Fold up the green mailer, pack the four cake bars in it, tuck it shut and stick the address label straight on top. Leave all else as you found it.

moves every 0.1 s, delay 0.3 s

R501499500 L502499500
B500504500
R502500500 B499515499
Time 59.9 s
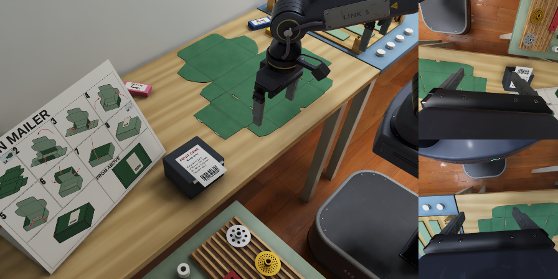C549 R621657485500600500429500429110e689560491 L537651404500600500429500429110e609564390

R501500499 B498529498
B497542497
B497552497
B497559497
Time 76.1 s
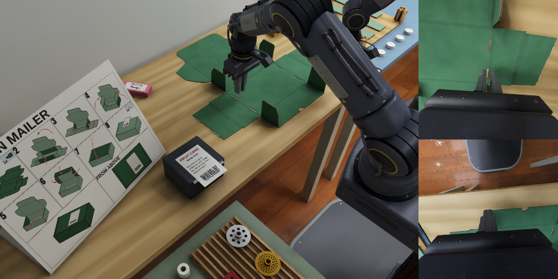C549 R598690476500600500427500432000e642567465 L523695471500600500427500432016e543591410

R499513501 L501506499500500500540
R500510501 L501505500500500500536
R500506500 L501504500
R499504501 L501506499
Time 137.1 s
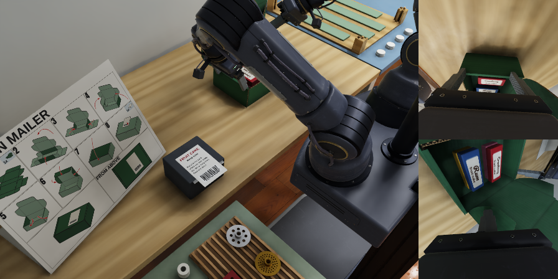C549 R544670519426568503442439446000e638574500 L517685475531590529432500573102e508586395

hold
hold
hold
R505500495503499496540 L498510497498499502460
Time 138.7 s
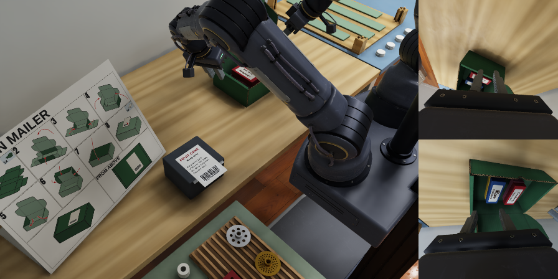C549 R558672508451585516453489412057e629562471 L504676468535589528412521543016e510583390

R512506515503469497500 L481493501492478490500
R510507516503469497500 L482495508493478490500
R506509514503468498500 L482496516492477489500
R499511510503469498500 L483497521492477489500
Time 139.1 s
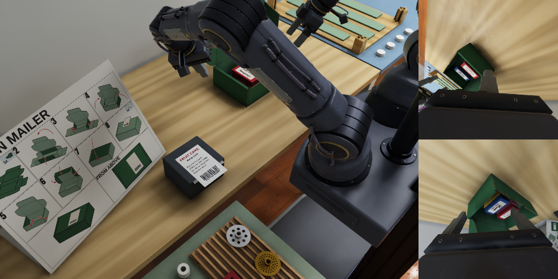C549 R566675511452588497496495400102e636564482 L495672466539587531408538508000e510584389

R490513505503469498500 L484498525492477490500
R486515501503472498500 L486499526493478490500
R487516499502479498500 L493499528493479490500
R492516499502488499500 L504498529494482492500
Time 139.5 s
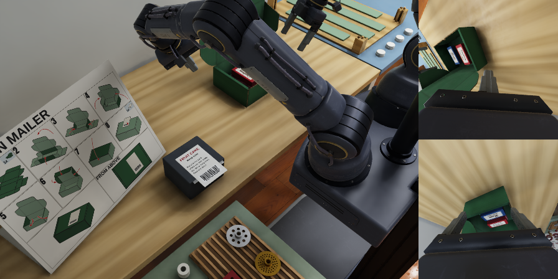C549 R568678517460590481541499409102e632569491 L487670472542584534418551474000e507588395

R496516498501495500500 L523496533
R499513498 L533496525501497499500
R500514498 L528498504503500497500
R500515498 L518500484505500495500
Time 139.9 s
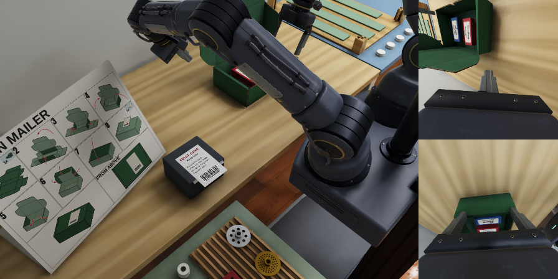C549 R563685517470591473567500426102e623575498 L484670483543582538438557446000e505592404

R500516498 L519501477506500494500
L526500480506499495500
L531499485509495498500
L531499491511492501500
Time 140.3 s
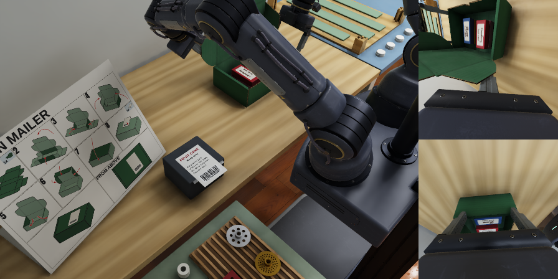C549 R562685517469591471568500426102e623576499 L495669487545579542442562447000e507589403

L525499497511492502500
L519498501510492502500
L515498502509492502500
L514499504508492504500
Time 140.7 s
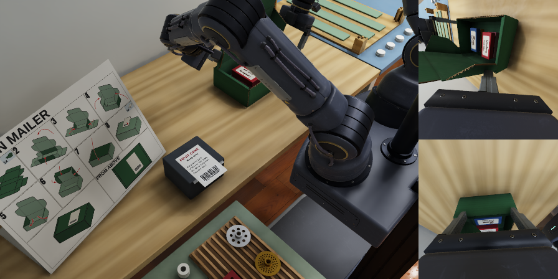C549 R562685517469590470569500427102e623577500 L506670481544571555448570451000e510583391

L512499508506492506500
L510500511504492508500
L508500512503491509500
L507500514502492509500
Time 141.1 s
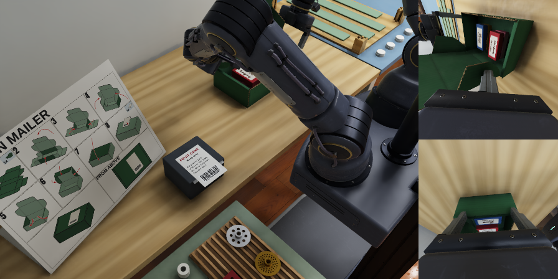C549 R562685517469590470569500427102e622577500 L513669481532565569450574454000e511581384

L505500521500494510500
L503500526498495512500
L501500527496496514500
L498499525495496514500
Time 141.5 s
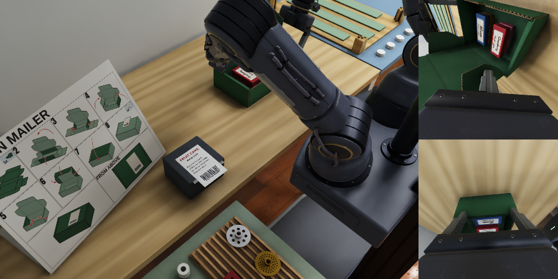C549 R562685517469590470569500427102e622577500 L516670486515565575447569451000e512581383

L495498521496497513500
L495498516497498511500
L496498509
L498499503499499502500
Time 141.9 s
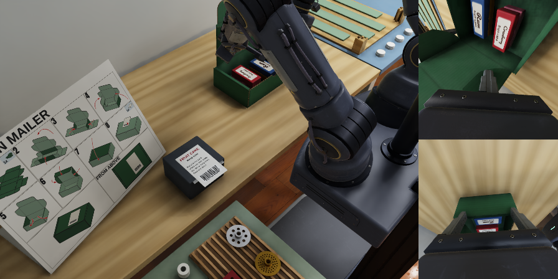C549 R562685517469590470569500427102e622577500 L516670495498570572439556444000e521575397

hold
hold
hold
L506500495496500504500
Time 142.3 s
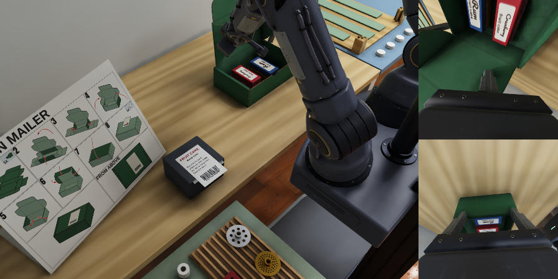C549 R562685517469590470569500427102e622577500 L515669499490571569436548441000e529572405

L511500489492501507500
L515499487490501508500
L514499486489501508500
L514493487488501508500e565491512
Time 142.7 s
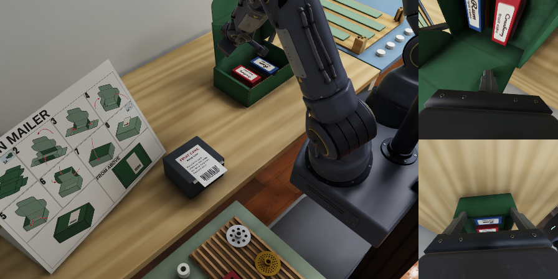C549 R562685517469590470569500427102e623577500 L515670498488573567435545439000e533570406

L513484489488501508500e567494506
L512475490487501508500e565497500
L509462496488500506500e554499494
L504448503490500504500
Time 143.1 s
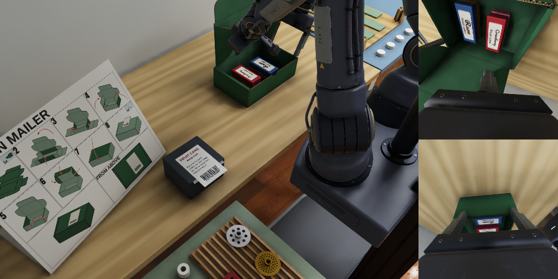C549 R562685517469590470569500427102e622577500 L521668493481581556429528435000e557565412

L502442507491500503500
L501440509490500503500
L495444516490500501500
L487452524490500498500
